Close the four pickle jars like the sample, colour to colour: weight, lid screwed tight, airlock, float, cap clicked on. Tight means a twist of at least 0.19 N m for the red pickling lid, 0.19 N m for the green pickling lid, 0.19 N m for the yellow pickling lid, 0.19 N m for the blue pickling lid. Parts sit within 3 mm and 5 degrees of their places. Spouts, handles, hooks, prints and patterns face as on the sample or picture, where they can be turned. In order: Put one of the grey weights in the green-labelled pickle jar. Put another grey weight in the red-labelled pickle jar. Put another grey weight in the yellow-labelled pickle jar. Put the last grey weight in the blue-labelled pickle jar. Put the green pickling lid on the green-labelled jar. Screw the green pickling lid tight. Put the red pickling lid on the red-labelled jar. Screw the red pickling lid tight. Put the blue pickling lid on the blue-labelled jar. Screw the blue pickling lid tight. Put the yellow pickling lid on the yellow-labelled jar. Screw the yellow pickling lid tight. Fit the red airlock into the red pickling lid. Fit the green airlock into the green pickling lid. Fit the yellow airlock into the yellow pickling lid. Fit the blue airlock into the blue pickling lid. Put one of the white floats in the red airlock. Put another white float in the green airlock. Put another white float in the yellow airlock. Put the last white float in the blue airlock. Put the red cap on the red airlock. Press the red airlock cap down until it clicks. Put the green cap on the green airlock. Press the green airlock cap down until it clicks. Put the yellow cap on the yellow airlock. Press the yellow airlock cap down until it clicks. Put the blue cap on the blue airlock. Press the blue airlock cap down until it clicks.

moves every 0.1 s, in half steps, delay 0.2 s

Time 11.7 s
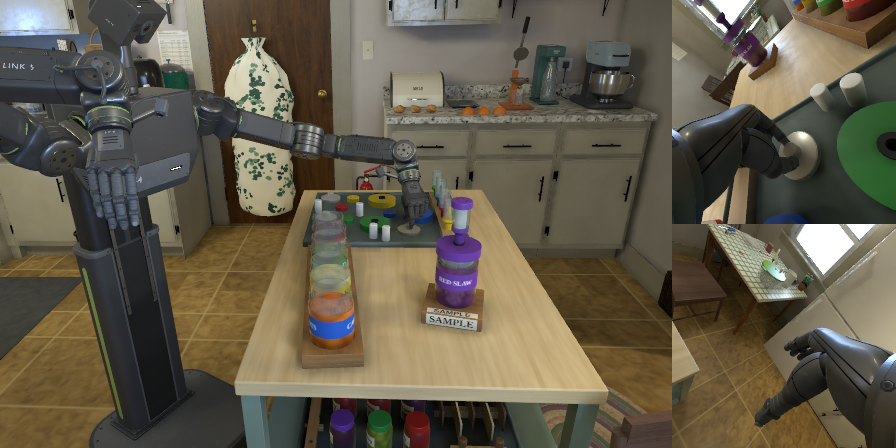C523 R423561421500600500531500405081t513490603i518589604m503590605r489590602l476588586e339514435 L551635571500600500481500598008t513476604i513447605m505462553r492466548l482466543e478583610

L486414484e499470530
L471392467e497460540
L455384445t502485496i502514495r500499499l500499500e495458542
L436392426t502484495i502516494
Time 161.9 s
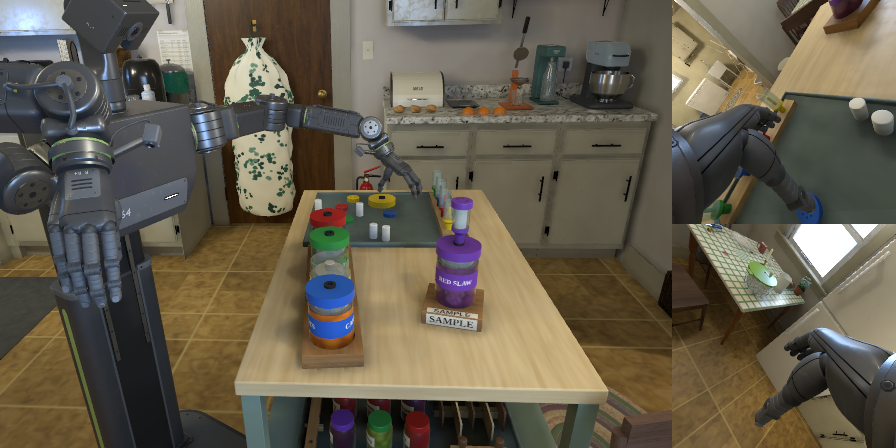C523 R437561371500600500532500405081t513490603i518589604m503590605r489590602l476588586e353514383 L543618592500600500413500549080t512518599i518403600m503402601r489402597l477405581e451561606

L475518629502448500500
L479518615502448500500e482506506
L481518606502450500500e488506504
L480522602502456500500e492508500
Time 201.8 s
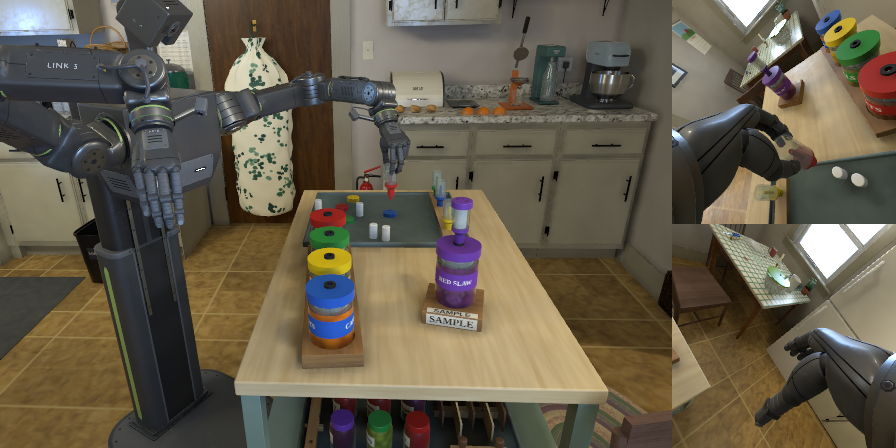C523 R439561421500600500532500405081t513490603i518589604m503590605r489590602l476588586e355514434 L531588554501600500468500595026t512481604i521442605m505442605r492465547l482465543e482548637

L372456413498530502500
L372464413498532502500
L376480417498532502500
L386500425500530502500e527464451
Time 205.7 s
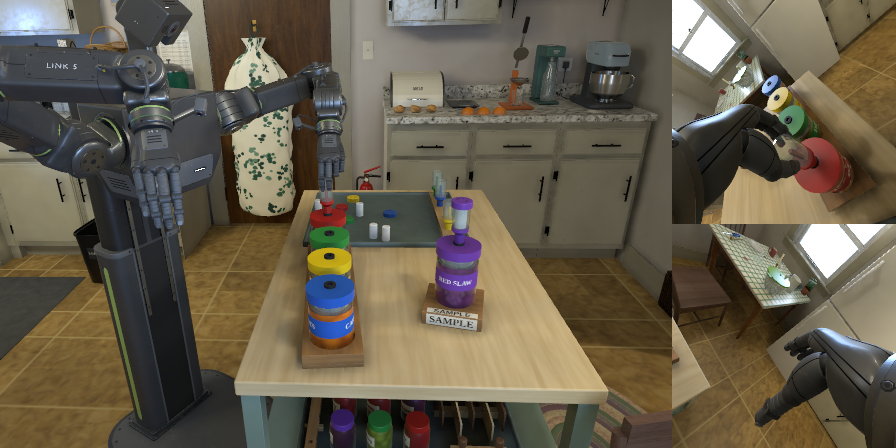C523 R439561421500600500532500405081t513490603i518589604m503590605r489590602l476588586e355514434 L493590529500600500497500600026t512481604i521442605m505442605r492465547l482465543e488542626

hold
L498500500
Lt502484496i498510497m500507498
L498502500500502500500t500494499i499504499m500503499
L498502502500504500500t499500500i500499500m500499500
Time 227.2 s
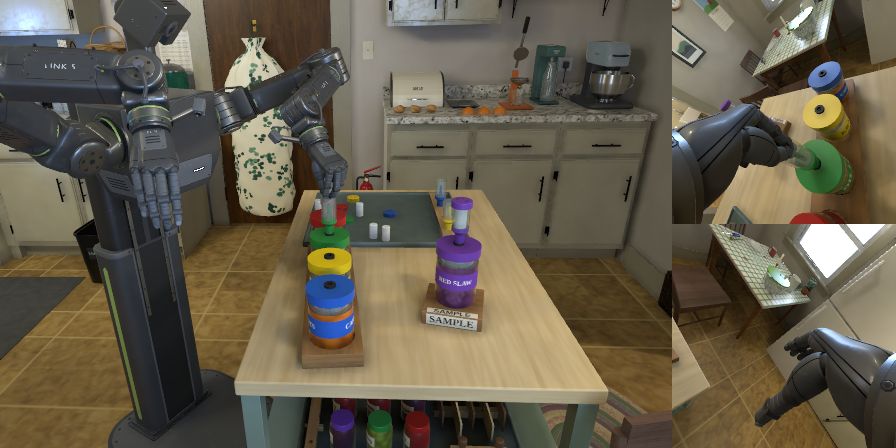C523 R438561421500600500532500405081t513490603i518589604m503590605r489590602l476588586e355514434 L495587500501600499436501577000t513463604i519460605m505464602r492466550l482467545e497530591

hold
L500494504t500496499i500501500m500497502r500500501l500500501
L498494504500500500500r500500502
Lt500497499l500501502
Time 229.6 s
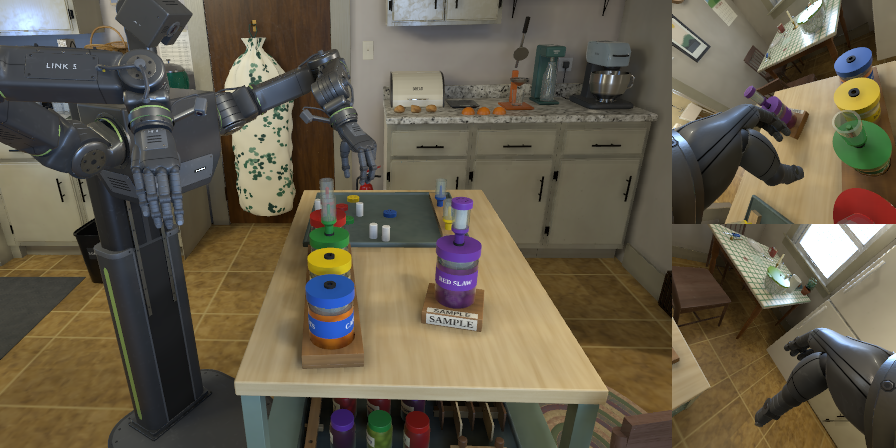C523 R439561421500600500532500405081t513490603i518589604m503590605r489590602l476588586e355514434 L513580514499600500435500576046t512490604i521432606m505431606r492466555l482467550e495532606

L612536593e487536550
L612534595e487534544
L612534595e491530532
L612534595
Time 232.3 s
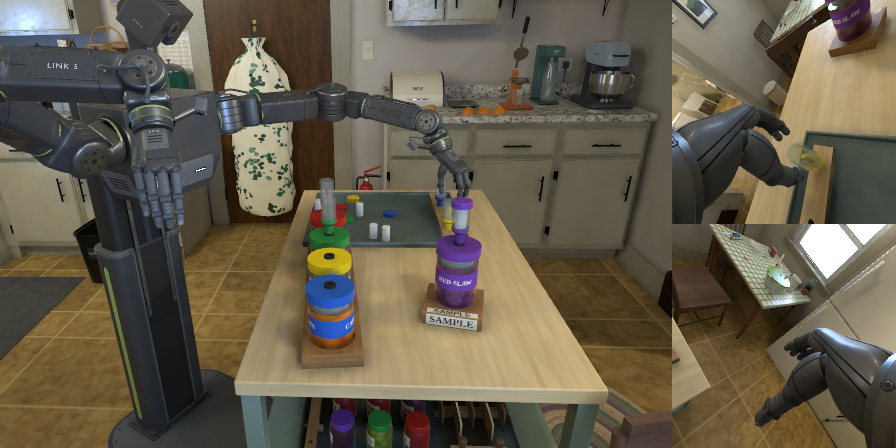C523 R439561421500600500532500405081t513490603i518589604m503590605r489590602l476588586e355514434 L578610565500600500434499575047t512491604i520431606m505431605r492466555l482467550e497555613

L498514502
L498524502
L498532502t500496500i500503500m500503500
L496538502t500494500i500505500m500505500
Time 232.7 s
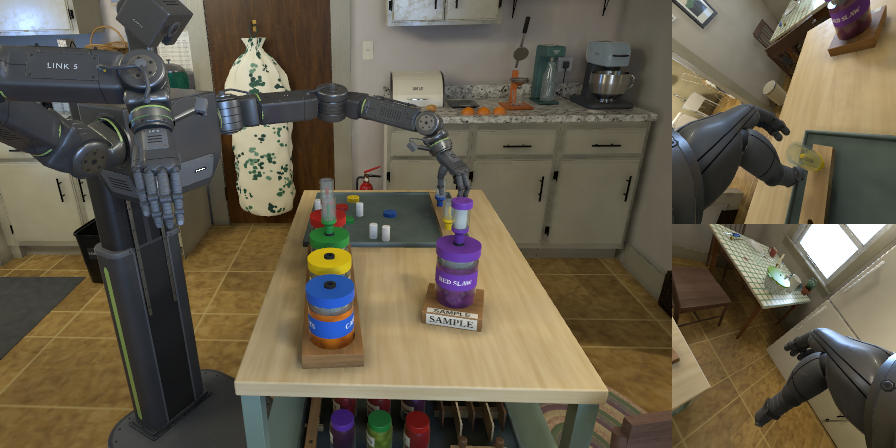C523 R439561421500600500532500405081t513490603i518589604m503590605r489590602l476588586e355514434 L578612565500600501434499575047t512491604i520431606m505431605r492466555l482467550e497555613

L496536500m500505500
L496526500t500496500i500506500m500505500
Lt500496500i500506500m500505500
Li500506500m500505500
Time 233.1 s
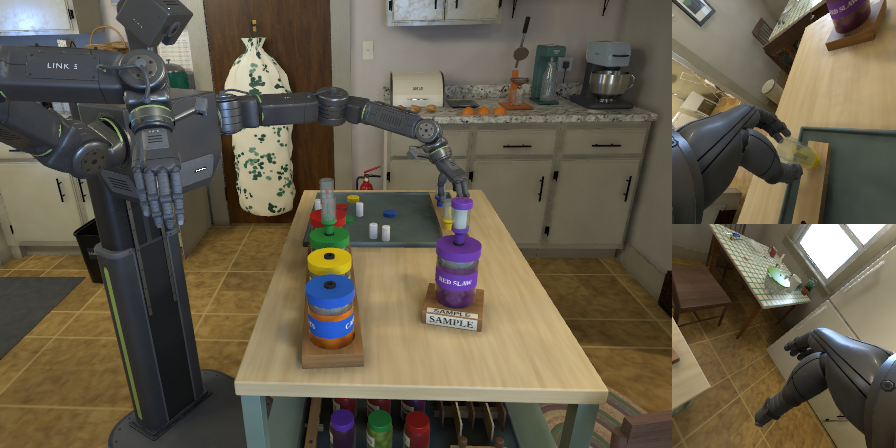C523 R439561421500600500532500405081t513490603i518589604m503590605r489590602l476588586e355514434 L578618565500600500434499575037t512485604i520436606m505436605r492466555l482467550e497558612

Lt500496500i500506500m500505500
Lt500496500m500505500
Lt500501500i499501499m500505500
Lt501496499i499504499m500502499
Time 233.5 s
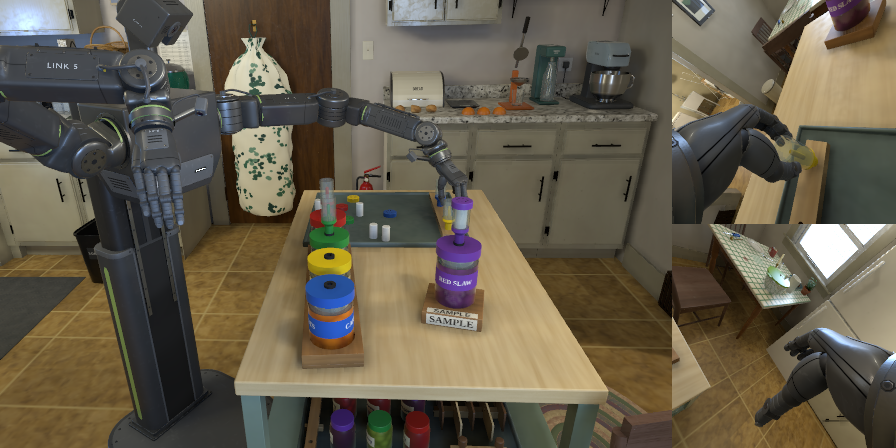C523 R439561421500600500532500405081t513490603i518589604m503590605r489590602l476588586e355514434 L578618565500600500434499575029t512483604i521441606m505441605r492466555l482467550e497559612

L498500502t501487498i499508498m500504498r500500499l500500498
Lt502482496i499509498m500505497r500500497l501500498
Lt501484497
L498496500t501484497i499509498m500506498l501500498
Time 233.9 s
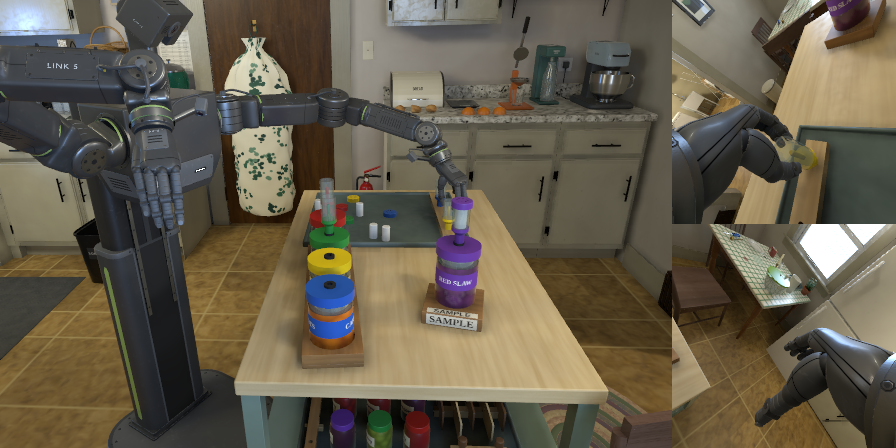C523 R439561421500600500532500405081t513490603i518589604m503590605r489590602l476588586e355514434 L578619565500600500434499575027t512483604i520443605m505443605r492466555l482467549e497559612

L498484500t501484496m500507498r500500498
L496468498i499510498r500500498l500500498
L490448492
L480434480r500500498l500500498
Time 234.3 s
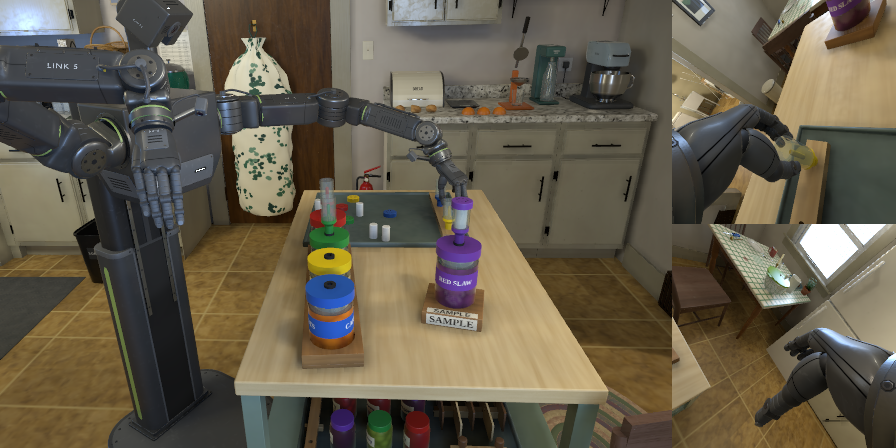C523 R439561421500600500532500405081t513490603i518589604m503590605r489590602l476588586e355514434 L578618565500600501434499575027t512482604i521443606m505443605r492466552l483467547e497559612

L459426455500502500500e490458518
L436426430498504500500e490456520
L420432410498506500500t503482496i498511497m500508498r499499498l500499498e488454518
L408442398498508500500t503480495m500509497e492460510
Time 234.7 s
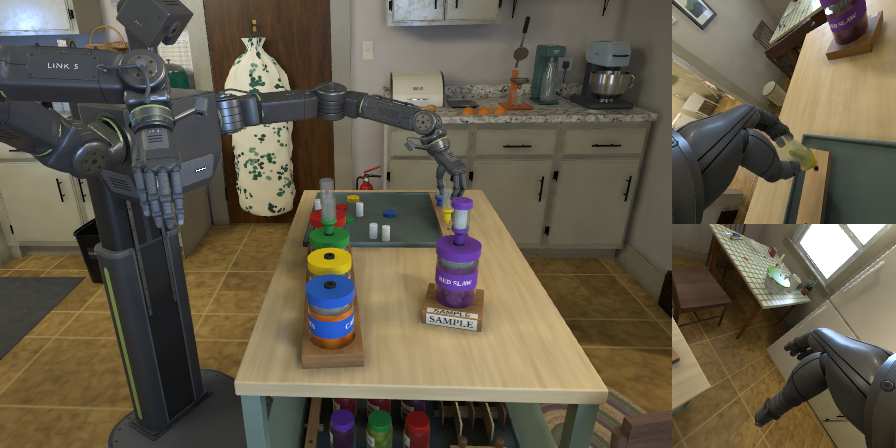C523 R439561421500600500532500405081t513490603i518589604m503590605r489590602l476588586e355514434 L575609561500600501434499575026t512482604i521443606m505443605r492466550l482467545e496555614

L403450392t503479494i497512496e496464500
L399454388500506500500r500499499l500499499e500466490
L399458388500506500500e504466480
L399458388500506500500r500499499e507466470
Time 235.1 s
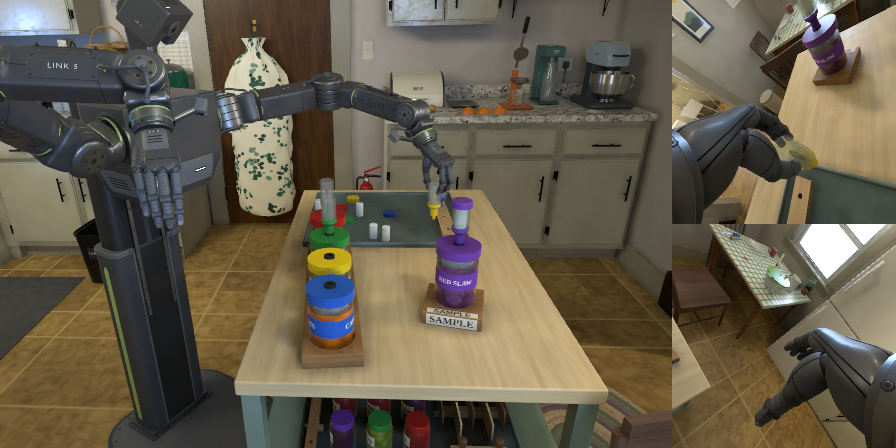C523 R439561421500600500532500405081t513490603i518589604m503590605r489590602l476588586e355514434 L561600546500600500437500578026t512482604i521443606m505443605r491465548l482466543e494548617

L399460388500506500500e509464462
L399460388498506500500e511462452
L399460388498506500500
L399460388498506500500
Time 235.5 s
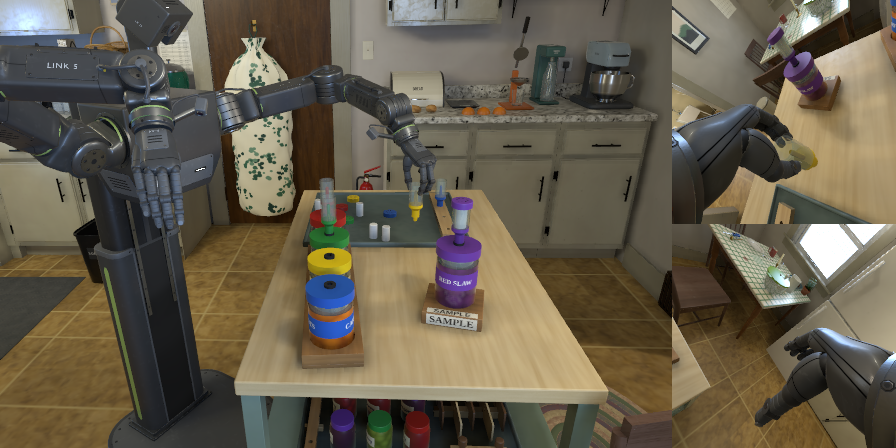C523 R439561421500600500532500405081t513490603i518589604m503590605r489590602l476588586e355514434 L546594529500600501439500579026t512482604i520443606m505443605r492464547l482465543e495543614

L399460388500506502500
L401460388500506500500
L401460388500506500500e506460414
L401460388498506500500e500456410
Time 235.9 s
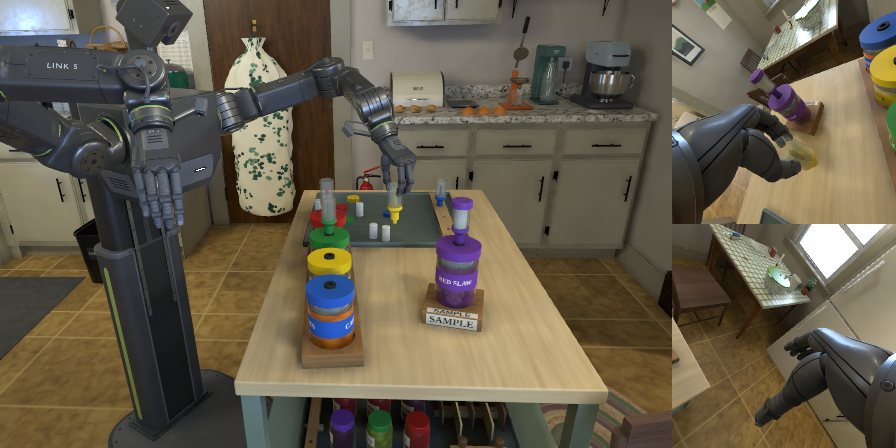C523 R439561421500600500532500405081t513490603i518589604m503590605r489590602l476588586e355514434 L531588512500600500441500581026t512482604i520443606m505443605r492464547l482465543e497537605

L399460390498506500500e496456404
L399462390498506500500e492460400
L399466390500506500500e487466394
L399472388498508500500e483472390
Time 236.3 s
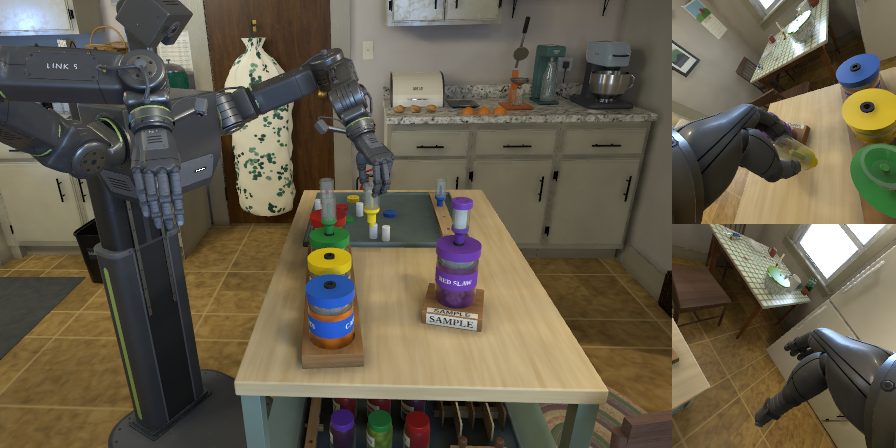C523 R439561421500600500532500405081t513490603i518589604m503590605r489590602l476588586e355514434 L517582495501600500444500583026t512482604i520443606m505443605r492464547l482465543e497531592

L403488394e481482392
L412508404498506500500e482492400
L436528434e488504424
L463540463e495514452
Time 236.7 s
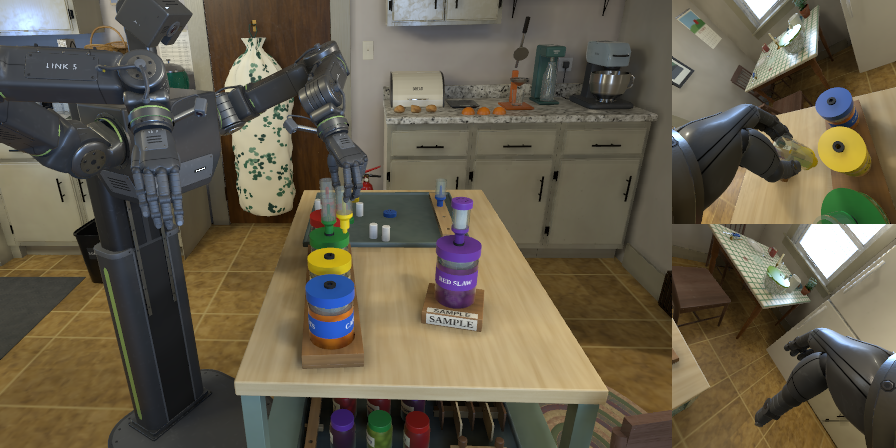C523 R439561421500600500532500405081t513490603i518589604m503590605r489590602l476588586e355514434 L502579478501600500447500585026t512482604i520443606m505443605r492464547l482465543e495525576

L484534486e499514476
hold
hold
L498502502500502502500
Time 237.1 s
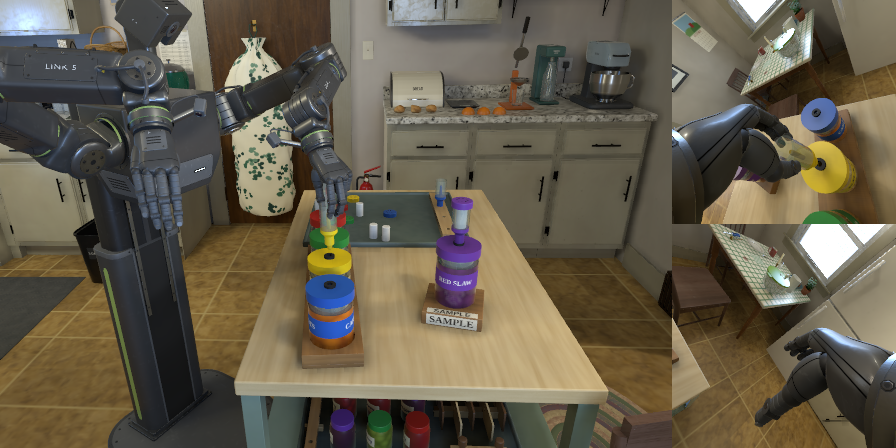C523 R439561421500600500532500405081t513490603i518589604m503590605r489590602l476588586e355514434 L495584471501600500448501585026t512482604i520443606m505443605r492464547l482465543e493526566

hold
hold
L500498504
hold
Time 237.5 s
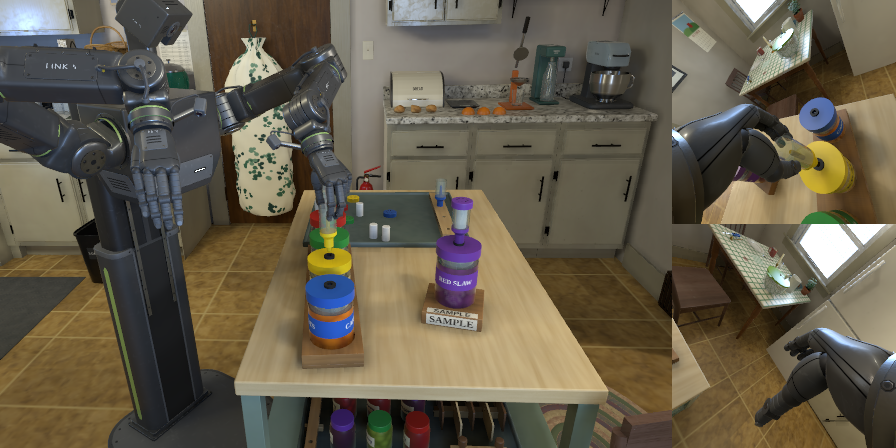C523 R439561421500600500532500405081t513490603i518589604m503590605r489590602l476588586e355514434 L495585471500600500448500586026t512482604i520443606m505443605r492464547l482465543e493527566

hold
L500502504
L500508502
L500512502
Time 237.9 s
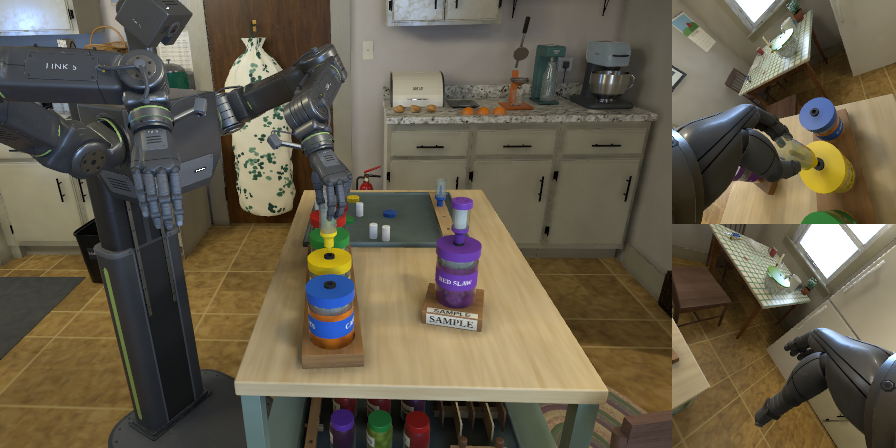C523 R439561421500600500532500405081t513490603i518589604m503590605r489590602l476588586e355514434 L495584472500600500448500586026t512482604i520443606m505443605r492464547l482465543e493527566

L498516502
L498516504
L498516504
L498514504
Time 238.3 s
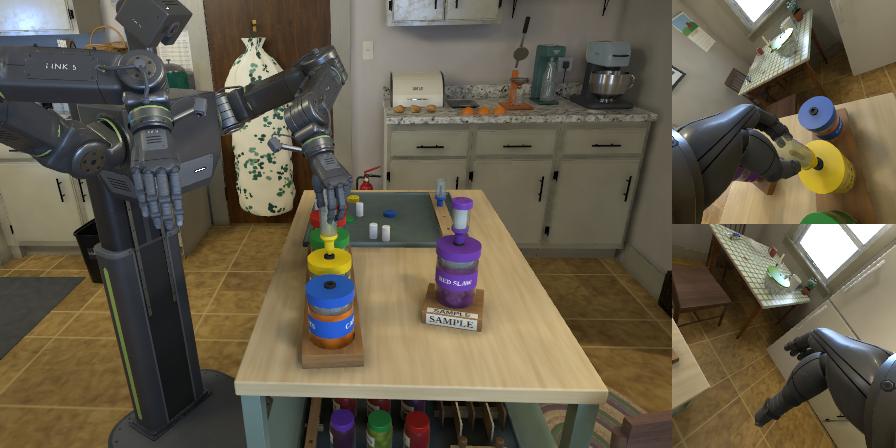C523 R439561421500600500532500405081t513490603i518589604m503590605r489590602l476588586e355514434 L495586471500600500448500586026t512482604i520443606m505443605r492464547l482465543e493528566

L500514504
L498512502
hold
L498504502
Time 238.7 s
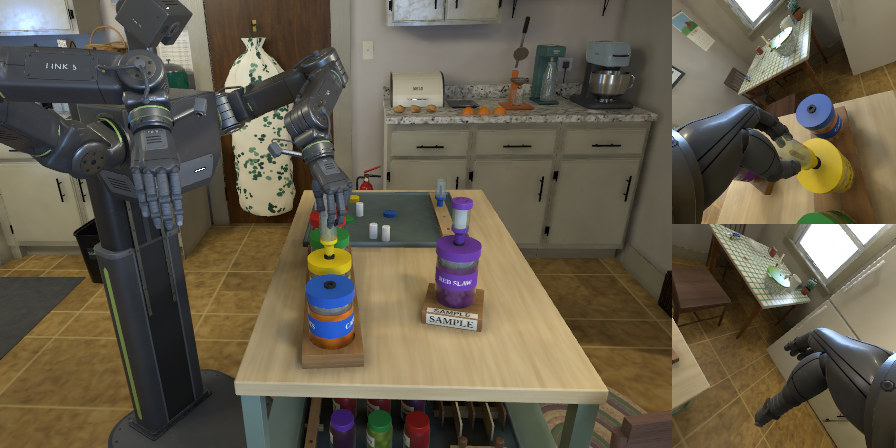C523 R439561421500600500532500405081t513490603i518589604m503590605r489590602l476588586e355514434 L495589472500600500448500586026t512482604i520443606m505443605r492464547l482465543e494529566

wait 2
Lt501488497i499507498m500505498
L500502504500502498500t500499500i500501500m500501500
Lt500501500i500499500m500499500
Lt500501500i500498500m500498500
L500500504500502500500t500501500i500498500m500498500
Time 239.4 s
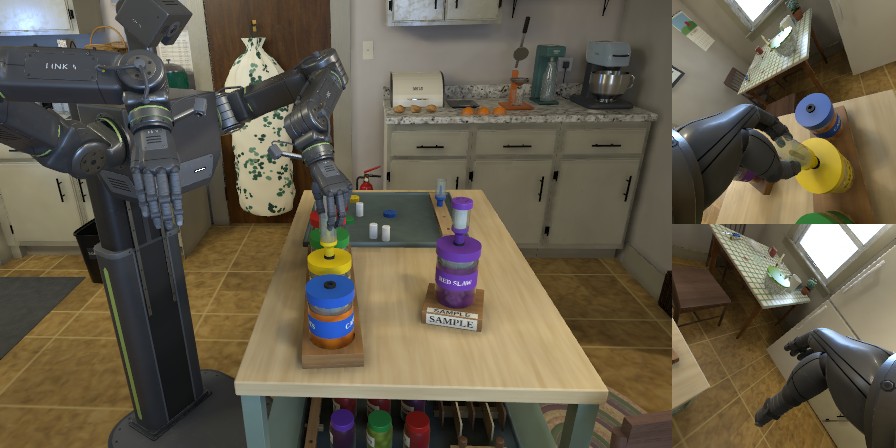C523 R439561421500600500532500405081t513490603i518589604m503590605r489590602l476588586e355514434 L495590471500600500448500586027t512483604i520443606m505443605r492464547l482465543e494529565

Lt500502500i500497500m500497500
L500496502t500505500i499493500m500493500r500501502l500501502
L498492502t500503500i499494500m500495500r500502505l500502504
L498482502t500501500i500497500r500500504l500501503
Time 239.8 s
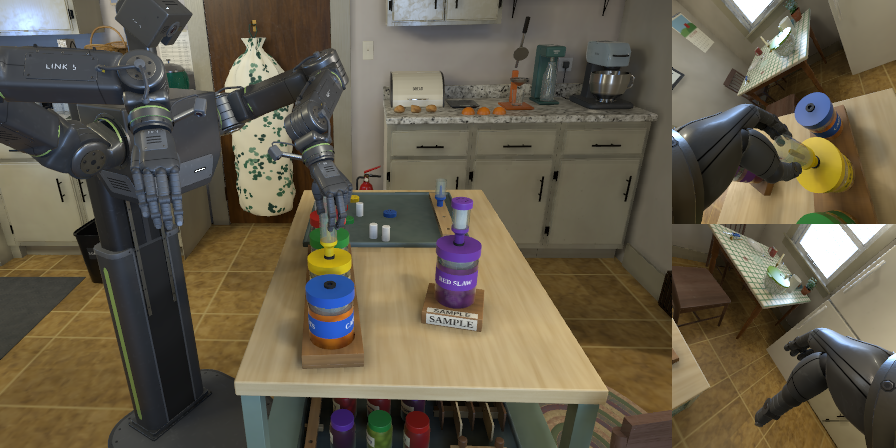C523 R439561421500600500532500405081t513490603i518589604m503590605r489590602l476588586e355514434 L495590472500600500449500586032t512485604i520440606m505440605r492464547l482465543e494530566

L498472502r500500502
L498464504r500500502l500500501
L498464506t500496500i500504500m500503500r500501504l501501504
L500470506t500495500i500506500m500505500r500501504
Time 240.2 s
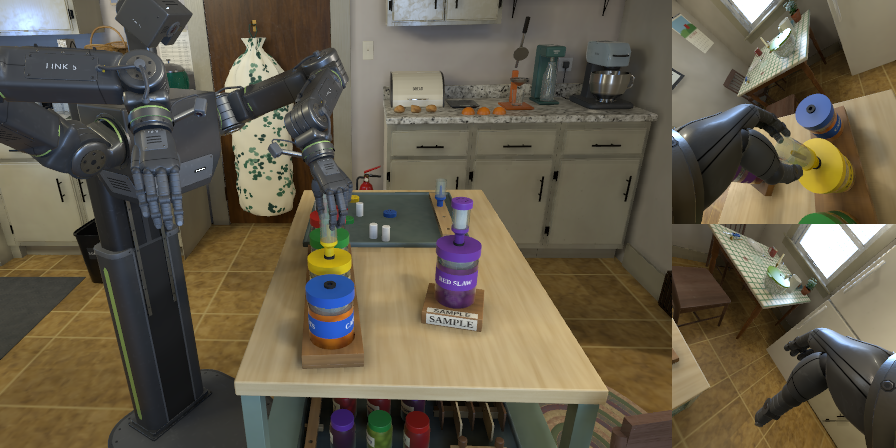C523 R439561421500600500532500405081t513490603i518589604m503590605r489590602l476588586e355514434 L495588471500600500450500586039t512487604i520435606m505435605r492465551l482467546e494529566

L500480506i500507500m500505500
L500490504t500496500i500507500m500505500
Lt500496500i500507500m500505500
Lt500496500i500507499m500505500
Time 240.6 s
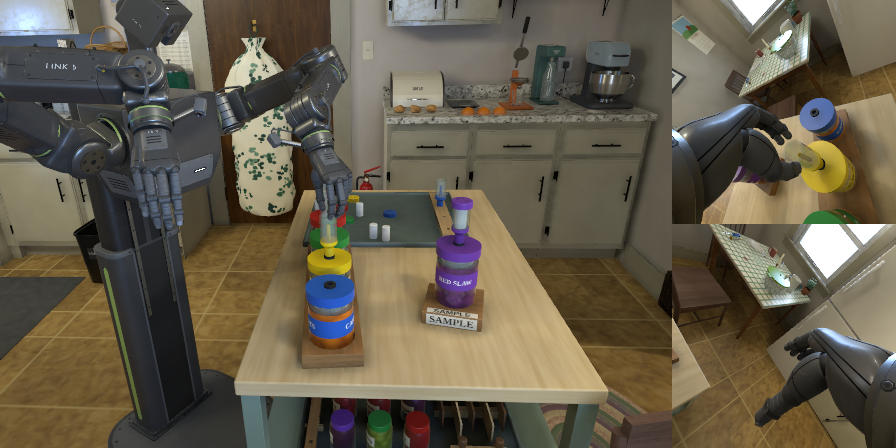C523 R439561421500600500532500405081t513490603i518589604m503590605r489590602l476588586e355514434 L495583472500600500450500586031t512483604i520440606m505439605r492466555l482468550e493527567

Lt500496500i500507499m500505500
Lt500496500i500506500m500505500
Lt500496500i500505500m500505500
Lt500496500i500505500m500505500
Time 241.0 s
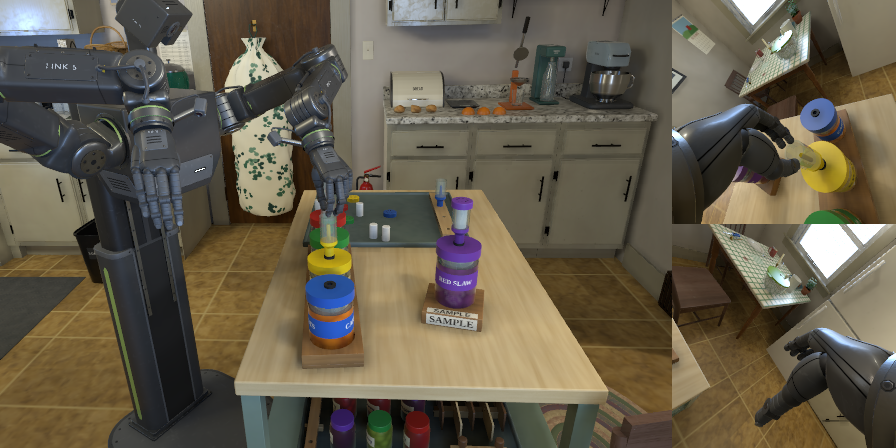C523 R439561421500600500532500405081t513490603i518589604m503590605r489590602l476588586e355514434 L495583472500600500450500586019t512479604i520449605m505445605r492466555l482468550e493527567

Lt500495500i500506500m500505500
Lt500495500i500505500m500505500
Lt500495500m500506500
L498506504t500495500m500506500
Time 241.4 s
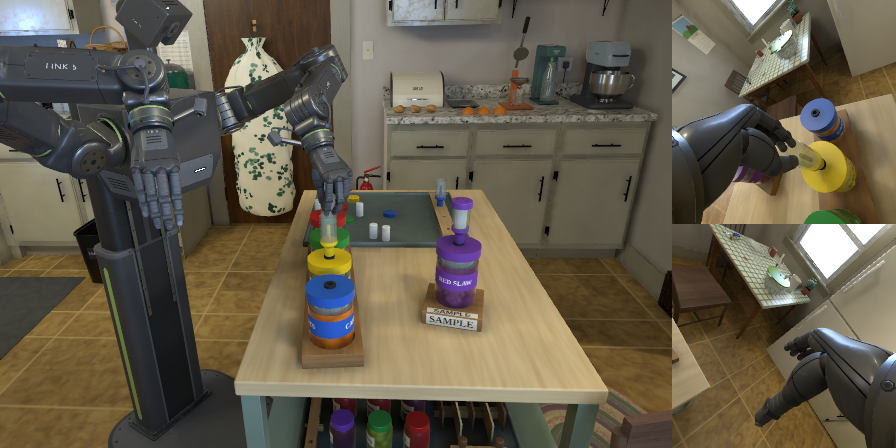C523 R439561421500600500532500405081t513490603i518589604m503590605r489590602l476588586e355514434 L495583472500600500450500586008t512474605i521455606m505451606r492466555l482468550e493527567

L498512504t500495500e500500496
L498522504t500495500
L498528502t500495500
L498528502t500496498i499502499m500502498
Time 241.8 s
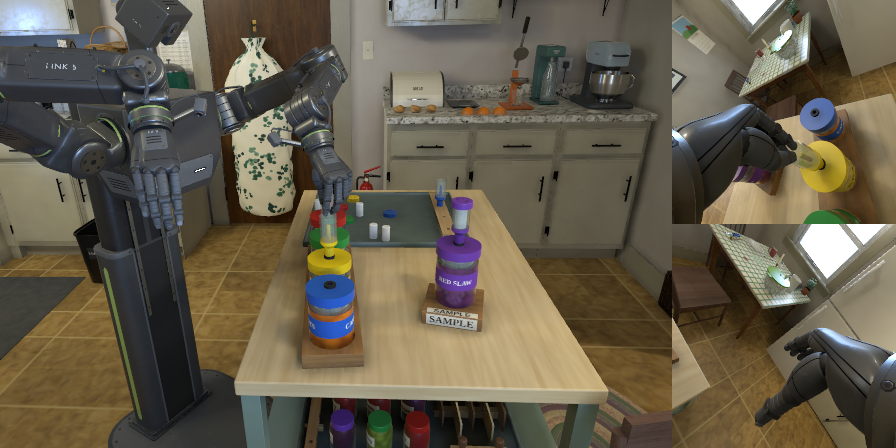C523 R439561421500600500532500405081t513490603i518589604m503590605r489590602l476588586e355514434 L495584472500600500450500586000t513468605i520458605m505458606r492466555l482468550e493527567

L498528502t501492497i498504499m500504498r500500498l500499498
L500530504t501489496i498506498m499504498l500500498
L500534504t501487495m499504498r500500497
L500536504t501487495i498506497l501500498
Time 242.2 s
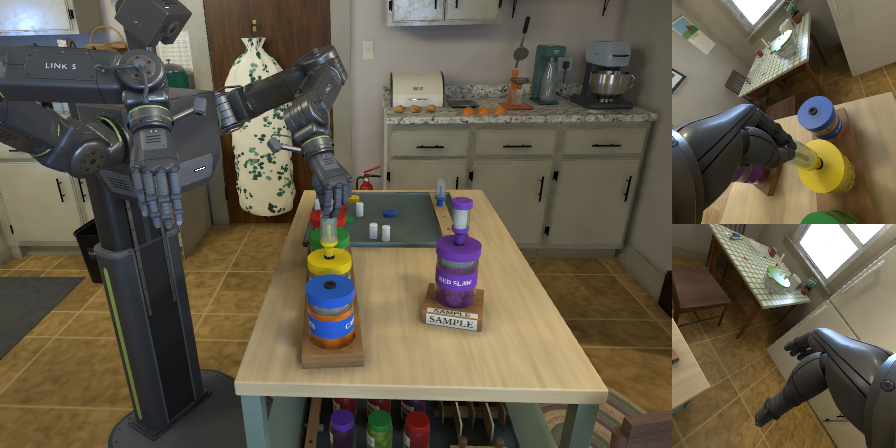C523 R439561421500600500532500405081t513490603i518589604m503590605r489590602l476588586e355514434 L495586472501600499450501586000t513465604i520459605m505460604r492466555l482467550e494528566

Lr500500498
L502528506m500503499r500500498l501499498
L502520506r500500498l500500498
L502514506r500500498l500500498
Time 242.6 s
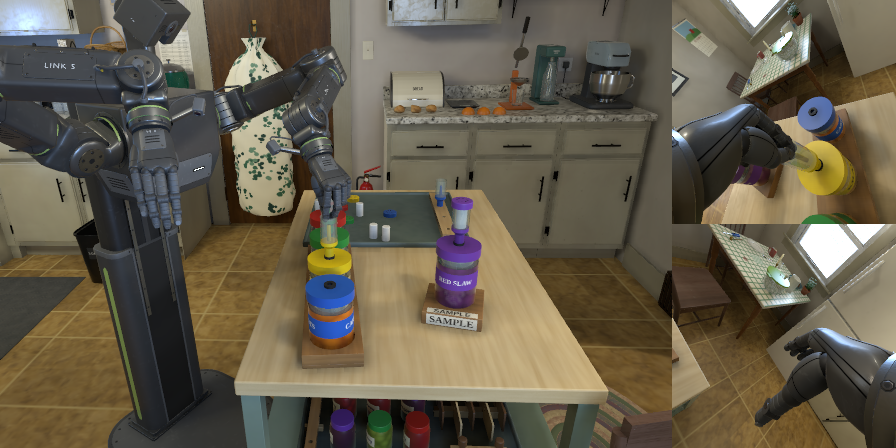C523 R438561421500600500532500405081t513490603i518589604m503590605r489590602l476588586e355514434 L495587471502600498450503586000t512465604i519461604m504462603r492466552l483467547e494528566

L502506506i499505498r500500498l500500498
L502502506t501491497i500504499m500501500r500500498
L500498506t501497499i500501500m500499501r500499498l500499499
Li500501500m500498501r500499500
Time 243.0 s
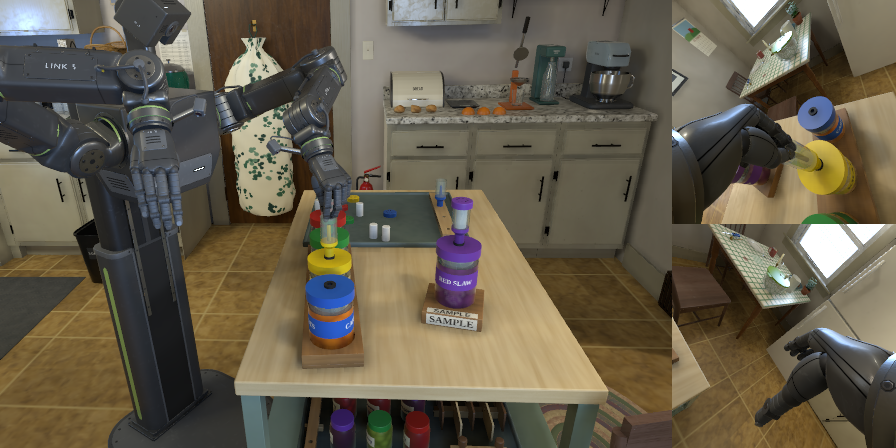C523 R439561421500600500532500405081t513490603i518589604m503590605r489590602l476588586e355514434 L495587471502600499450502587000t513465604i519459605m505461603r492466549l482467544e494528566

Lm500499501r500499501l500499501
Lt500494498i500502499m500501500l500500502
L500500504t501490496i499505498m500503499l500500501
Lt501487495i498506498m500505498r499499499l500500499
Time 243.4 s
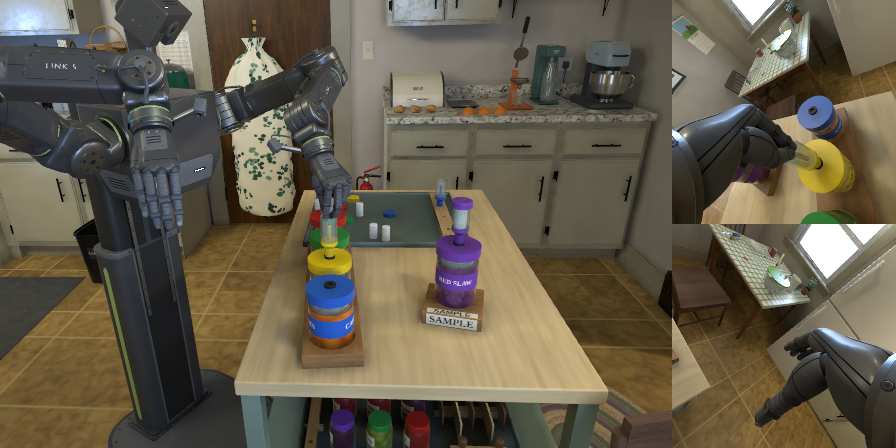C523 R439561421500600500532500405081t513490603i518589604m503590605r489590602l476588586e355514434 L495586472501600500450500586000t513465604i520459605m505460604r492465549l482466545e494528566

hold
L500498504r500499498l500499498
L500480504t501490496m499503498
L502462510t501491496i499504498e494482508
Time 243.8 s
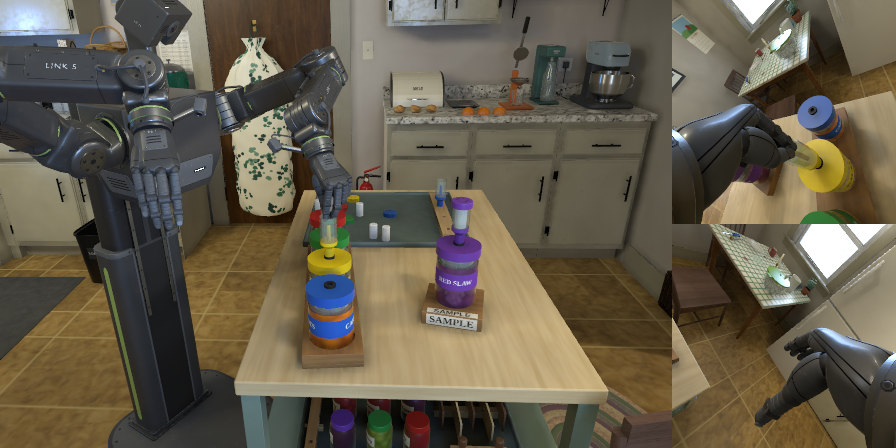C523 R439561421500600500532500405081t513490603i518589604m503590605r489590602l476588586e355514434 L495586472500600500450500586000t513464604i520459605m506461604r491465549l482466544e494528566

L519448536498496500500t500499499i500496501m500495500r500500501l500500501e497476536
L538448569500492500500t500514501i503483502m501481502r500502503l501502503
L558464603500486500500t500525501i502474501m501474501r500501504l501502505
L573482622500484500500t500524501i500479500m500476501l500501503
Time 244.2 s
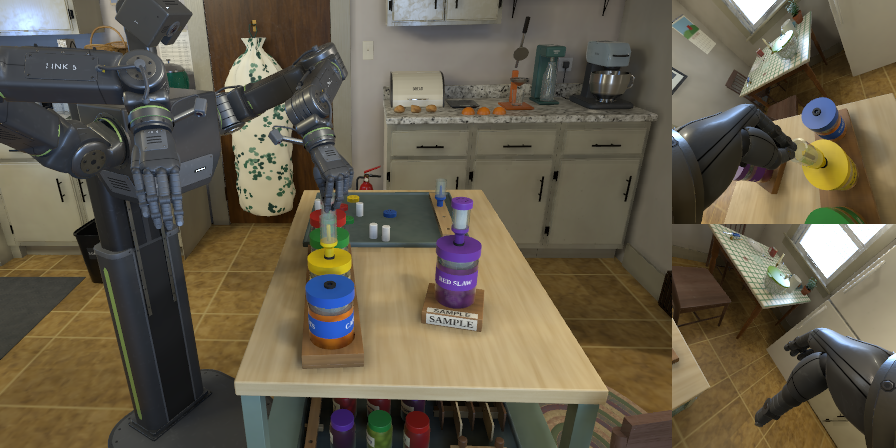C523 R439561421500600500532500405081t513490603i518589604m503590605r489590602l476588586e355514434 L497581474500600500449500586000t513465604i519458605m505458604r492464548l482465544e493526568

L579500632500484500500i499484498r500500502e511514622
L579514636500484500500r500500502l500500501e505520622
L579520638500484500500
L577522636500486500500r500500502l500500501
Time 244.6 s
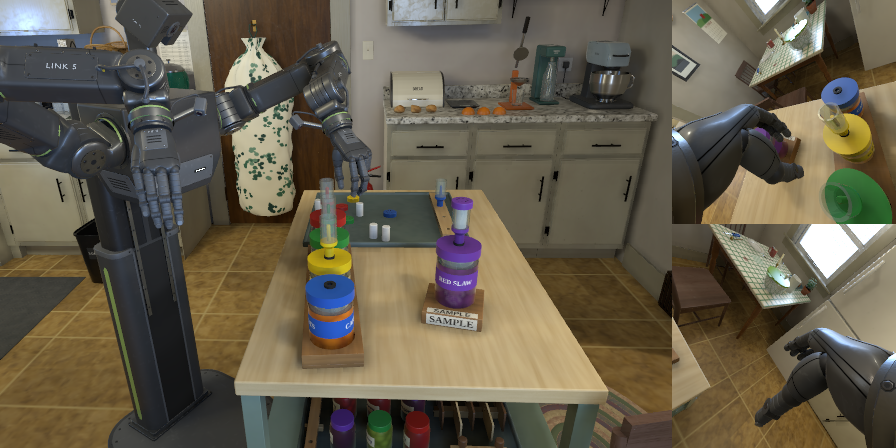C523 R439561421500600500532500405081t513490603i518589604m503590605r489590602l476588586e355514434 L508578491501600499442501582043t513489605i520433606m505432606r492466552l482467547e495526584

L579524636502486500500l500500501
L579524636502486500500r500500502l500500501e483542608
L579524638502486500500e476542603
L579524636502486500500l501500501e472542597
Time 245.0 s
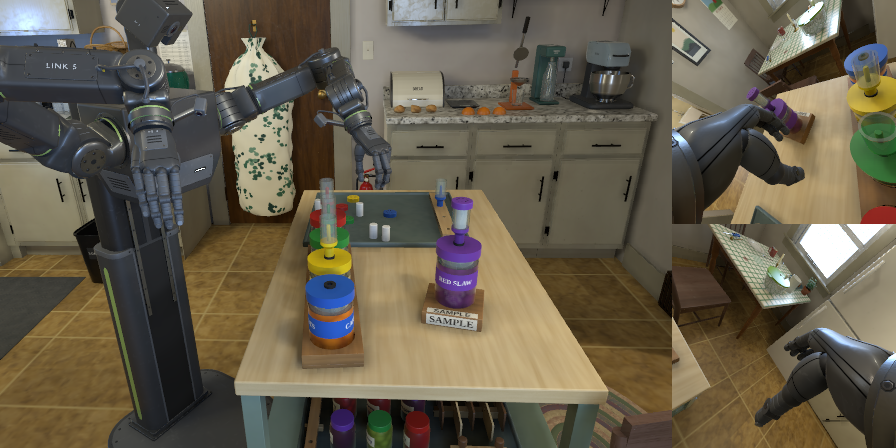C523 R439561421500600500532500405081t513490603i518589604m503590605r489590602l476588586e355514434 L520582512501600499436501577047t513490605i520431605m505431606r492466554l482467549e495531603

L579524636502486500500r500501501e470544589
L579522636500486500500e468544581
L579524636500486500500e468544573
L579524636500486500500e468542565
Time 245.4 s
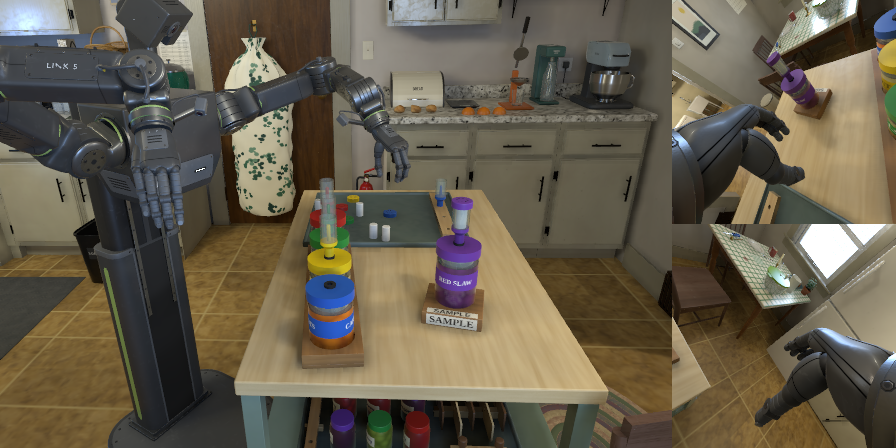C523 R439561421500600500532500405081t513490603i518589604m503590605r489590602l476588586e355514434 L533585532500600499431501572047t513490605i520431605m505431606r492466556l482467550e491537619

L579524636502486500500e469536555
L577524636502486500500
L577522636502486500500
L577524636502486500500
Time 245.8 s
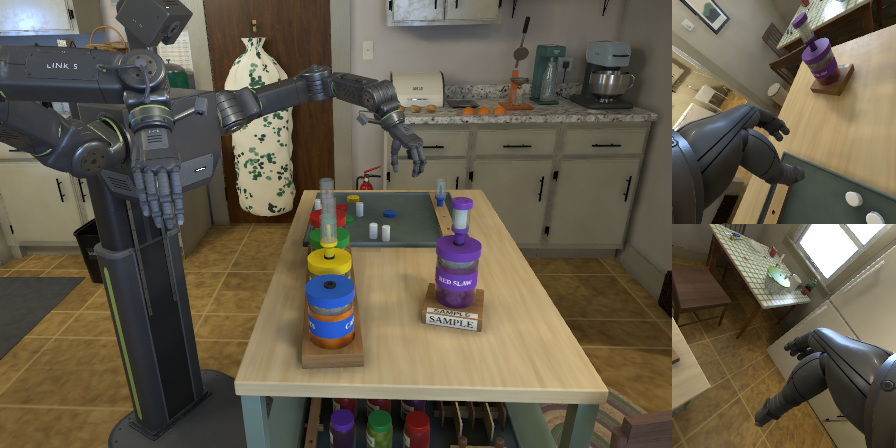C523 R439561421500600500532500405081t513490603i518589604m503590605r489590602l476588586e355514434 L546589552500600499426501567047t513490605i520431605m505431606r492467556l482467550e486544630

L579522636502486500500
L579524636502486498500
L579524634502484498500
L577524634500484498500
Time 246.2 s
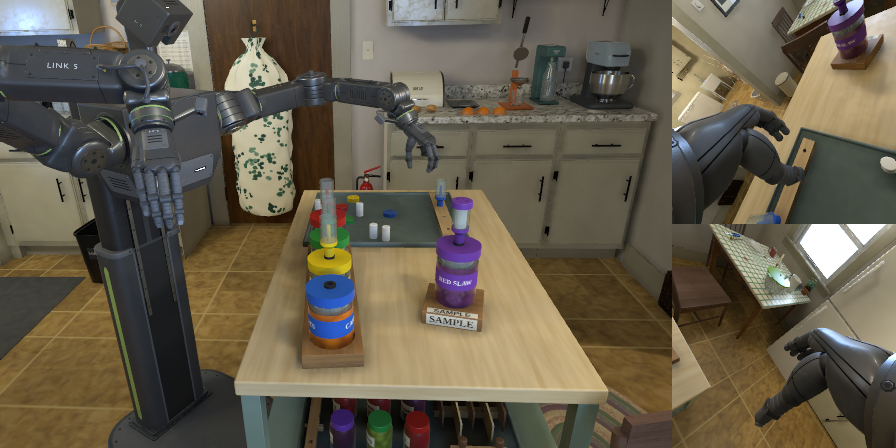C523 R439561421500600500532500405081t513490603i518589604m503590605r489590602l476588586e355514434 L558593573499600499421500562047t513490605i520431605m505431606r492467556l482467550e483549635

L577528634500482498500e514502486
L577534632502482498500
L571546622502484498500
L563558609502486498500
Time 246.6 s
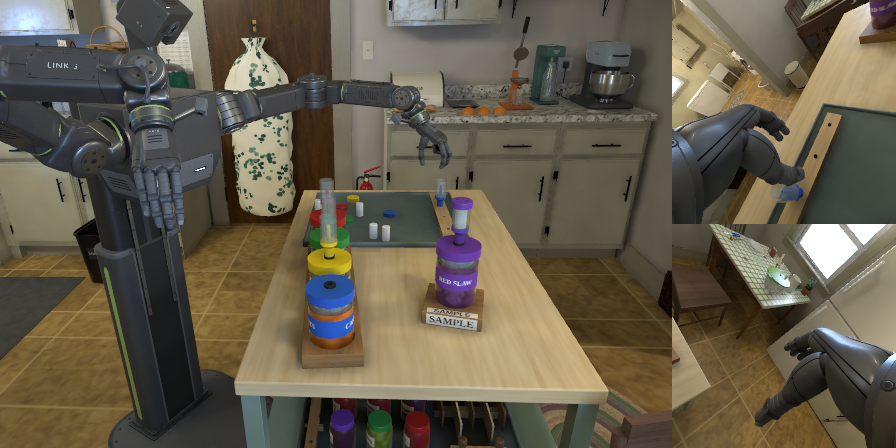C523 R439561421500600500532500405081t513490603i518589604m503590605r489590602l476588586e355514434 L571597593499600499417500555047t513490605i520431605m505431606r492467556l482467550e483551636

L544564575
L525558543502494498500
L510542518
hold
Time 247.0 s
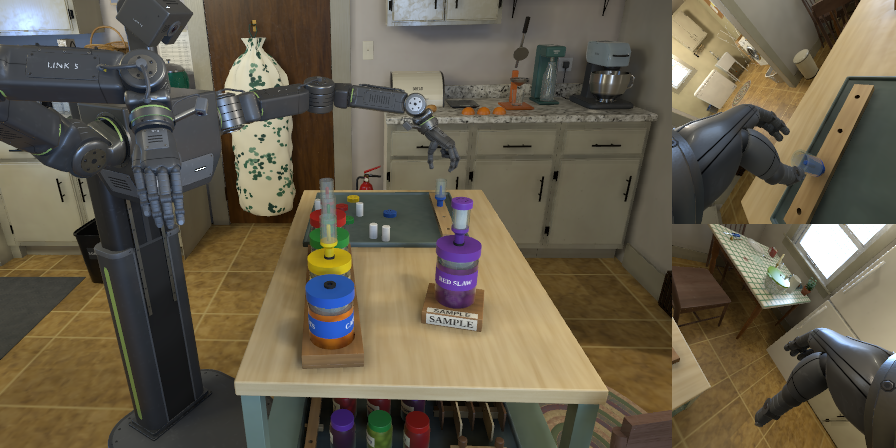C523 R439561421500600500532500405081t513490603i518589604m503590605r489590602l476588586e355514434 L580606609500600499413500549047t513490605i520431605m505431606r492467556l482467550e487552630

hold
hold
hold
L496506496
